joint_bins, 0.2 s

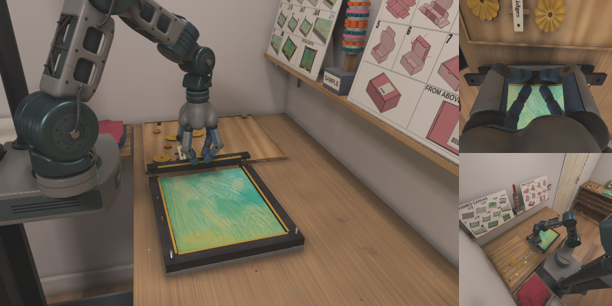R joints 78 -114 21 112 0 47 78, 389 48 75, 0 0 -100, 74 -68 0, 29, tips 0 -24 155, 24 0 155, 0 24 155, -25 0 156. Torso joints 561. Base. Camera 256 -844 520, 21 87 -44, 97 -23 1

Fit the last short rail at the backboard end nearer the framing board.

128 128 131 130 128 123 128 22 128 128 128 128 128 128 128 128 128 128 128 128 128 128 128 128
